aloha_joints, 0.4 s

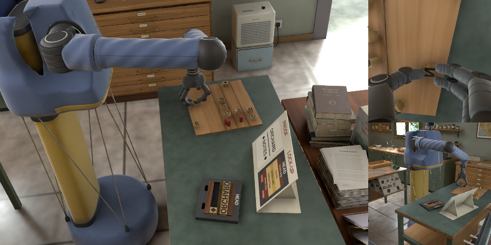R joints 93 14 -112 117 -70 -7 -3, 560 50 30, 0 0 -100, -97 -24 0, 19, tips 0 -22 159, 15 20 161, -15 20 161. Torso joints 782. Camera 592 -1601 1289, -5 77 -64, 100 0 -7
[1.623, 0.250, -1.957, 2.047, -1.218, -0.129, -0.045, 0.12, 0.000, -0.022, 0.159, 0.015, 0.020, 0.161, -0.015, 0.020, 0.161, 0.782]

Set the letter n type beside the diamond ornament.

[1.629, 0.251, -1.952, 2.052, -1.222, -0.123, -0.042, 0.02, 0.000, -0.020, 0.157, 0.015, 0.017, 0.159, -0.015, 0.017, 0.159, 0.782]
